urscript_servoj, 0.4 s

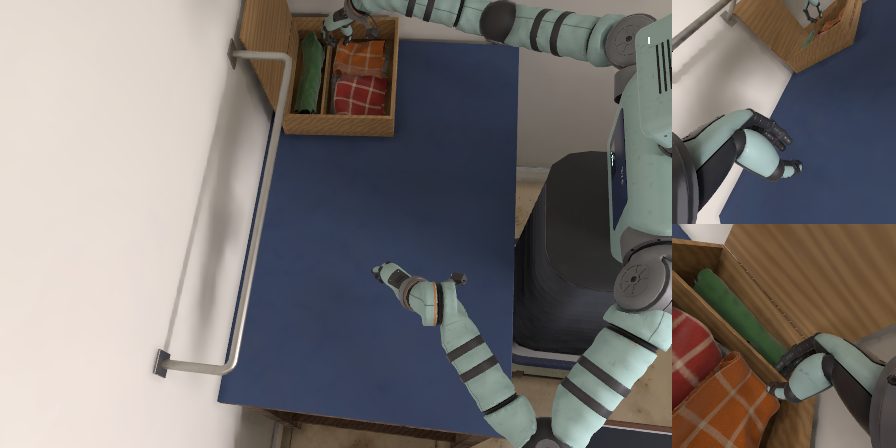R joints 60 40 -5 44 59 -74 10, 693 -429 96, -1 -4 -100, 100 1 -1, 17, tips 13 24 104, 17 54 105, 3 54 105. L joints 42 65 -37 119 73 -63 40, 500 191 122, 11 -8 -99, -81 57 -14, 24, tips 13 -21 105, 18 -58 105, 3 -58 105. Torso joints 227. Base. Camera 455 568 1364, 13 -37 -92, -99 -13 -9
servoj([1.0424, 0.6938, -0.0902, 0.7607, 1.0372, -1.2858, 0.1812]) # right
rq_move(201) # right
set_thumb([0.013, 0.024, 0.104]) # right
set_index([0.017, 0.054, 0.105]) # right
set_middle([0.003, 0.054, 0.105]) # right
servoj([0.7272, 1.1349, -0.6424, 2.0720, 1.2686, -1.0960, 0.6995]) # left
rq_move(178) # left
set_thumb([0.013, -0.021, 0.105]) # left
set_index([0.018, -0.058, 0.105]) # left
set_middle([0.003, -0.058, 0.105]) # left
set_torso([0.227])
set_base([0.000, 0.000, 0.0000])

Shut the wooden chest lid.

servoj([1.0208, 0.7071, -0.0804, 0.8782, 1.0612, -1.4078, 0.2828]) # right
rq_move(200) # right
set_thumb([0.013, 0.025, 0.105]) # right
rq_move(177) # left
